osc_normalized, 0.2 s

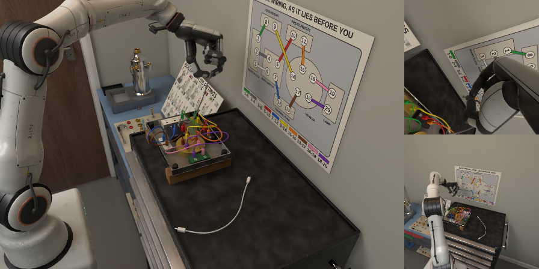R 671 209 246, 4 -53 -85, 100 5 2, 0, tips 24 53 154, 26 79 157, 9 64 89, -14 61 79, -31 60 72. Base. Camera 238 -651 740, 34 72 -60, 91 -42 0

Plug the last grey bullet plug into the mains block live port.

[-0.240, 0.130, 0.001, -0.190, -0.026, 0.407, 1.00, 0.000, 0.000, 0.000, 0.000, 0.000, 0.000, 0.000, 0.000, 0.000, 0.000, 0.000, 0.000, 0.000, 0.000, 0.000, 0.000, 0.000, 0.000]
